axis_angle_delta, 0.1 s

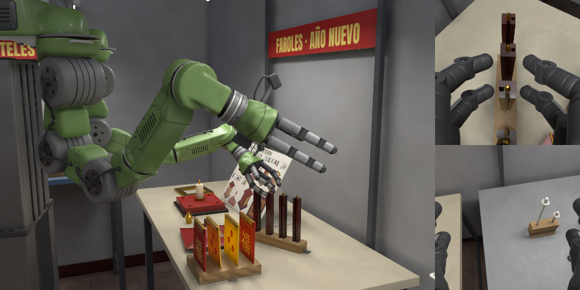R 545 -450 438, 86 0 -50, 0 -100 1, 126, tips 18 -74 147, 18 74 147, -18 74 147, -18 -74 147. L 647 147 197, 51 -57 -64, -74 -67 0, 29, tips 18 23 147, 18 -23 147, -18 -22 147, -18 22 147. Base. Camera 267 -1170 576, 15 98 -17, 99 -15 -2

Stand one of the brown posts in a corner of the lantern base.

right position: 0.0 0.0 0.0; index: 0.0 0.0 0.0; middle: 0.0 0.0 0.0
left position: 0.2 -0.3 -0.9; rotation: 0.27 -0.50 0.82 0.1; gripper: 2.9; thumb: 0.0 0.0 0.0; index: 0.0 0.0 0.0; middle: 0.0 0.0 0.0; ring: 0.0 0.0 0.0
